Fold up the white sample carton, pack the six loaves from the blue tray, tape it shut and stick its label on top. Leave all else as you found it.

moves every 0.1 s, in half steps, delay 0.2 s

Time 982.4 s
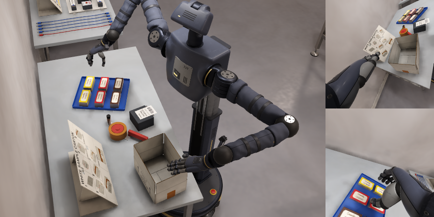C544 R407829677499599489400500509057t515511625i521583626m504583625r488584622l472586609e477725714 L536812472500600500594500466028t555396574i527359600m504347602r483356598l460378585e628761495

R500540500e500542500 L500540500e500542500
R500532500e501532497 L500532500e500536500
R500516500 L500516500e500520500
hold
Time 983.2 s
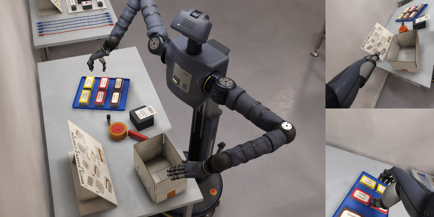C544 R407839677499599489400500509057t515511625i521583626m504583625r488584622l472586609e477734714 L536821472500600500594500466029t555396574i527359600m504347602r483356598l460378585e628771495

R502532499
R501556497
R499576498
R499592498
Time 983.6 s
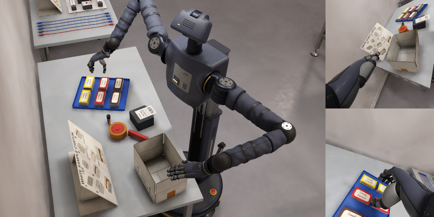C544 R407844677499599490400500509057t515511625i521583626m504583625r488584622l472586609e476737715 L536822472500600500594500466029t555396574i527359600m504347602r483356598l460378585e628771495

R501600497
R503596497500498500500
R501586497
R501564497
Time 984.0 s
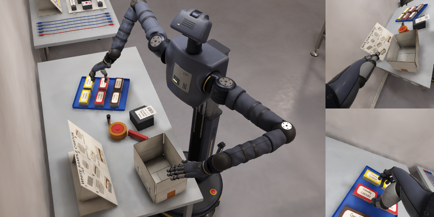C544 R407861677499599489400500509057t515511625i521583626m504583625r488583622l472586609e470753718 L536822472500600500594500466029t555396574i527359600m504347602r483356598l460378585e628771495

R501540497
R502518499
hold
hold
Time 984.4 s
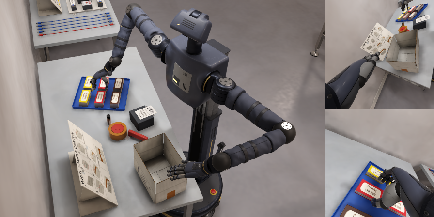C544 R407875676499599489400500508057t515511625i521583626m504583625r488583622l472586609e463763716 L536822472500600500594500466029t555396574i527359600m504347602r483356598l460378585e628771495

R500500500
hold
hold
R498510501t500494500i500505500m500505500r500505500l500505500
R496522499
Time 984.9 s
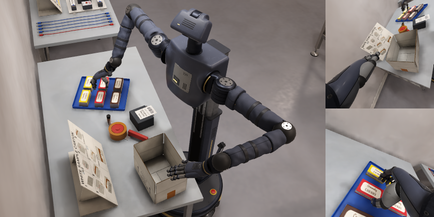C544 R407876676499599489400500508057t515511625i521583626m504583625r488583622l472586609e462763716 L536822472500600500594500466029t555396574i527359600m504347602r483356598l460378585e628771495

R490536497500498500500
R485548494r500502500
R486552496502498499500
R488550496
